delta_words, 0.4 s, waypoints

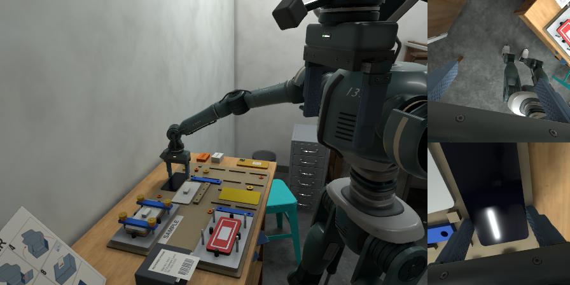R -177 629 1130, 0 100 1, -95 0 31, 74. L 155 124 360, 0 100 0, -18 0 98, 110. Base. Camera 649, -1 39 92, 100 3 0

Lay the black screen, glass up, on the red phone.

R right 1 up 13 near 3 tipaway 0 close 1 L right 0 B500500500
